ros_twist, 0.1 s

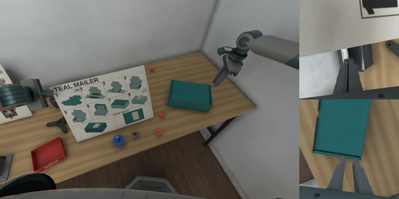R 687 -316 936, 1 14 -99, 100 -10 0, 19. L 533 560 934, 63 24 -74, -67 -31 -67, 0. Base. Head 5 53. Camera 128 7 1487, 60 5 -80, 9 -100 0

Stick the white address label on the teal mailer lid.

right_twist: {linear: {x: 0.000, y: 0.000, z: 0.000}, angular: {x: 0.00, y: 0.00, z: 0.00}}
right_gripper: {position: 0.019}
left_twist: {linear: {x: 0.051, y: 0.040, z: 0.150}, angular: {x: -0.23, y: 0.48, z: 0.04}}
left_gripper: {position: 0.001}
cmd_vel: {linear: {x: 0.000, y: 0.000}, angular: {z: 0.00}}
head: {pan: 0.00, tilt: 0.00}
